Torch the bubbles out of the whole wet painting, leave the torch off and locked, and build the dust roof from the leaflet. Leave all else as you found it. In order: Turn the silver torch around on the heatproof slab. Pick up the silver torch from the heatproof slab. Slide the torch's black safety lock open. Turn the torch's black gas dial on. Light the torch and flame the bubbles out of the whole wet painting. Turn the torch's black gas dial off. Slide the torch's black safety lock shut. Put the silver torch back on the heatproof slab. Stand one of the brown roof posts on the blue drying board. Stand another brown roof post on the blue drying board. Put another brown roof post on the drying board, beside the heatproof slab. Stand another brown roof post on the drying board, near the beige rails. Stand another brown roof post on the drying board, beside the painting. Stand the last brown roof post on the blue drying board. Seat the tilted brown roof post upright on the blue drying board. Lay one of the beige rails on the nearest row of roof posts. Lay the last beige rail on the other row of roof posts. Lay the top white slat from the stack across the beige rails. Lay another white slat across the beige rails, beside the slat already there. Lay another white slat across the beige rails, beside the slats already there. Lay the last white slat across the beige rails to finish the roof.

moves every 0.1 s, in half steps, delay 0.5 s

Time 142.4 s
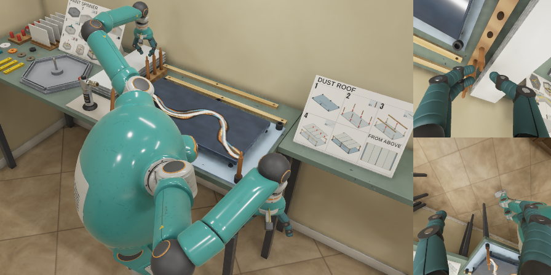C540 R549716410500600501400500502126t500425646i512574647m488574647e495683367 L442739688502598519401500511026t500522646i512479647m488479646e404677612

L500526500
L500512500
hold
L500500500
Lt500495500i500504500m500503500
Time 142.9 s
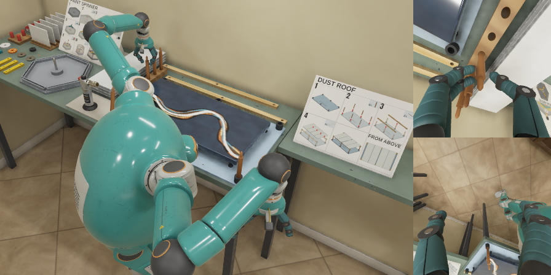C540 R549716410500600501400500502126t500425646i512574647m488574647e495683367 L442752689502598519401500510026t500522646i512479647m488479646e405679614

Li500510500m500510500
Lt500494500i500505500
Lt500494500i500506500m500504500
Lt500494500i500504500m500504500
Lt500497499i500504499m500502500
Lt500495497i500506497m500505498
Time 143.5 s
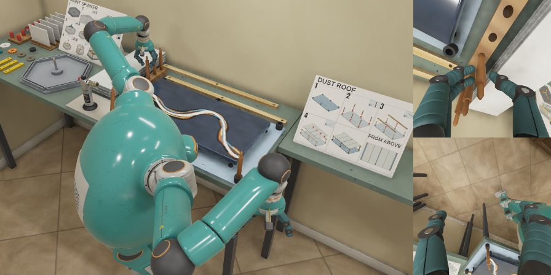C540 R549716410500600501400500502126t500425646i512574647m488574647e495683367 L442755689502598519401500510022t500520646i512481647m488480646e405679615

Lt500492496i500508497m500506498
Li500507497
Lt500492497i500507498
Lt500493498m500504499
Lt500495498i500505498m500503499
hold
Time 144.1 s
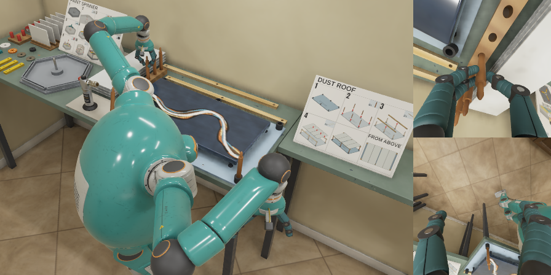C540 R549716410500600501400500502126t500425646i512574647m488574647e495683367 L442755689502598519401500510010t500514646i512487647m488488647e405679615

L500498500
L500486500t500494498
L498472500
L498454500
L500438498
L502424498e493496493
L508422495500502500500
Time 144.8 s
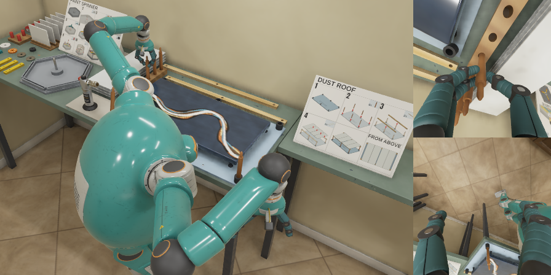C540 R549716410500600501400500502126t500425646i512574647m488574647e495683367 L442754689502598519401500510008t500514645i512488646m488489646e405679615

L523440488500506500500
L542464476500510500500
L569484461500516500500
L588496451500522500500
L595500446500524500500e513506513
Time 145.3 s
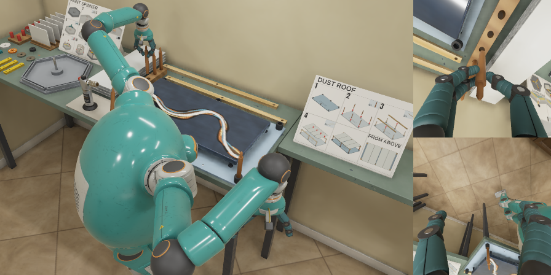C540 R549716410500600501400500502126t500425646i512574647m488574647e495683367 L442738688502598519401500510008t500514645i512487646m488489646e404678613

L597500444500524500500
L597500444500524500500
L595500444500526500500
L597500444500526500500
L597500444500524500500
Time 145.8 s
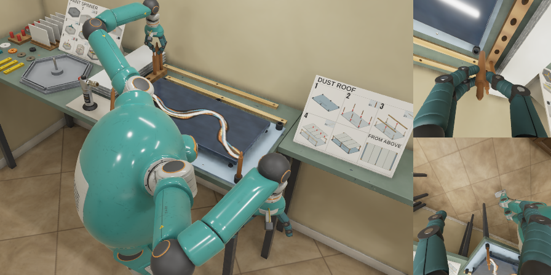C540 R549716410500600501400500502126t500425646i512574647m488574647e495683367 L459731679505598519403500525008t500514645i512487646m488489646e405676613

L597502444498524500500
L595500444498524498500
L597500444500524498500
L597498444500524500500
L597500444500524500500
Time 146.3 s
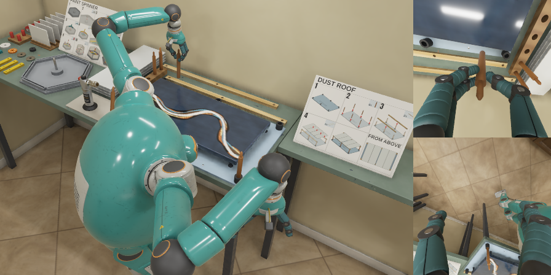C540 R549716410500600501400500502126t500425646i512574647m488574647e495683367 L485731663508598518411499546008t500514645i512487646m488489646e413677619

L597500446500524498500
L597500444500524498500e584516518
L595500444500524500500
L597500442500526500500
L597500444500524500500
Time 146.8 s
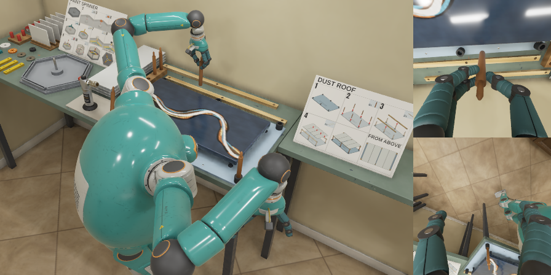C540 R549716410500600501400500502126t500425646i512574647m488574647e495683367 L509732650512598515423500563008t500514645i512487646m488489646e429682628

L597500446500524500500
L597500444500524500500
L597500444500524498500
L595500444500524498500
L595500444500524500500
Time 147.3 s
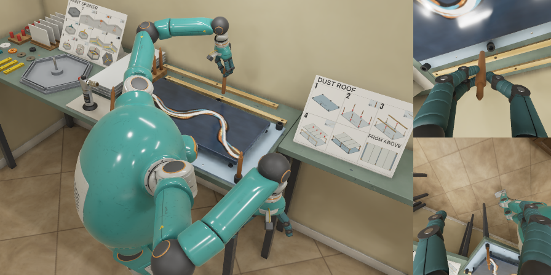C540 R549716410500600501400500502126t500425646i512574647m488574647e495684367 L538732633515598511441500581008t500514645i512487646m488489646e454687633

L595500444500524500500
L597500444502524498500
L597500442502524498500
L593502445500524498500i500506498m500504498
L584508452500522500500t500493497i500507498m500505498
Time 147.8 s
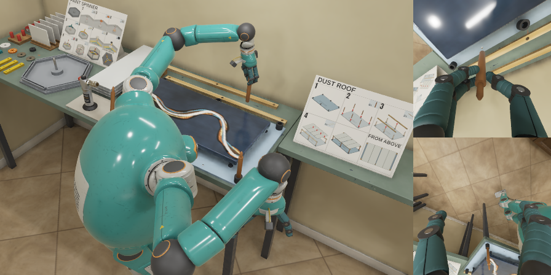C540 R549716410500600501400500502126t500425646i512574647m488574647e495683367 L562732619517598508459500591008t500514645i512487646m488489646e481690628

L561524466502516500500t500492497
L540540478502510498500m500505498
L519544492500504498500t500494497i500506498m500504498
L506534497t500495498i500505498m500503499
L500518500
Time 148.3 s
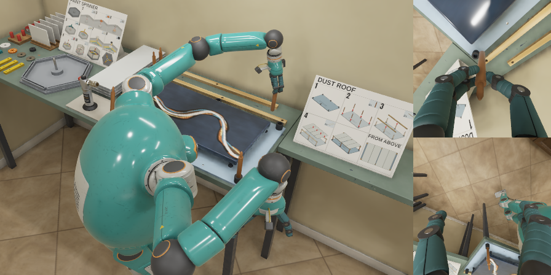C540 R549716410500600501400500502126t500425646i512574647m488574647e495683367 L591732602519598503483500599008t500514645i512488646m488489646e506692612

hold
hold
hold
hold
hold
